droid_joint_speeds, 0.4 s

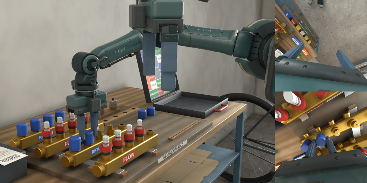R joints 101 28 -118 63 -70 75 88, 592 -227 102, 0 0 -100, -85 -53 0, 32. L joints 134 33 -119 74 -55 98 -146, 505 231 362, 0 0 -100, 0 100 0, 110. Torso joints 421. Base. Camera 660 817 480, -20 -95 -24, -98 20 0

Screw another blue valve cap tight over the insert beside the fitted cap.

[0.06, -0.04, -0.15, -0.02, 0.14, -0.06, 1.62, 0.78, 0.00, 0.00, 0.00, 0.00, 0.00, 0.00, 0.00, 0.00, 0.000, 0.000, 0.000, 0.000]
